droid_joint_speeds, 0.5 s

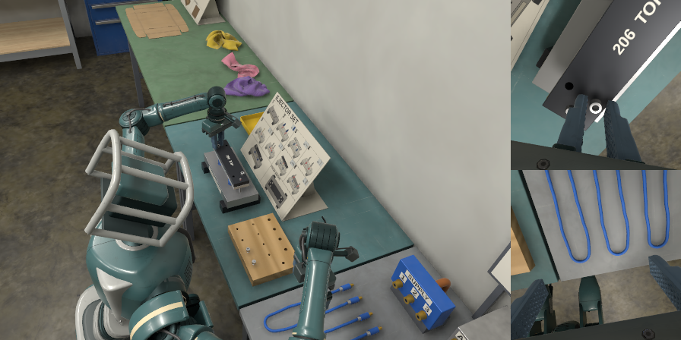R joints 123 55 -89 106 -63 111 -124, 384 -251 247, 0 0 -100, 0 -100 0, 110. L joints 120 79 -102 95 97 -106 -51, 400 468 147, 0 0 -100, -93 -38 0, 20. Torso joints 278. Base. Camera 15 -673 1140, 32 66 -68, 92 -39 5

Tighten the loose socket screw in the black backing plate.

[0.00, 0.00, 0.00, 0.00, 0.00, 0.00, 0.00, 0.00, 0.12, 0.00, -0.14, -0.01, 0.03, 0.02, 2.02, 0.82, -0.002, 0.000, 0.000, 0.000]
